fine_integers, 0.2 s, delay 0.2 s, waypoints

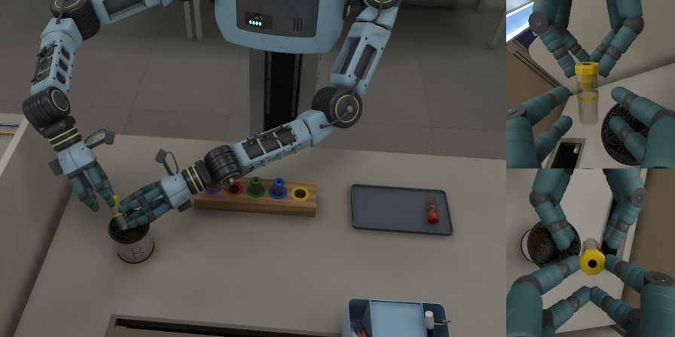R 615 -279 185, 41 53 -75, 71 33 62, 18, tips 18 -16 131, 19 19 131, -19 4 127, -19 -6 127. L 610 -225 158, 57 -79 -23, -71 -33 -62, 42, tips 18 29 131, 19 -29 131, -19 -28 131, -19 29 131. Base. Camera 1200 158 1052, -64 -13 -75, -20 98 0
61500,-27880,18539,13862,24785,10734,1834,1804,-1556,13078,1857,1898,13124,-1857,412,12665,-1857,-564,12729,61009,-22495,15834,15963,-17160,18493,4184,1848,2870,13092,1857,-2933,13067,-1857,-2838,13130,-1857,2901,13086,0,0,0

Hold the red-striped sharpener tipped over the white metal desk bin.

59144,-26314,19539,12737,25370,10196,370,1864,1185,11588,1957,-2111,10623,-1857,-2065,10829,-1857,1976,10890,56093,-13285,16834,18349,-15807,15755,2010,1848,2089,12992,1857,-1948,12919,-1857,-1851,12931,-1857,1876,12937,-16,12,3
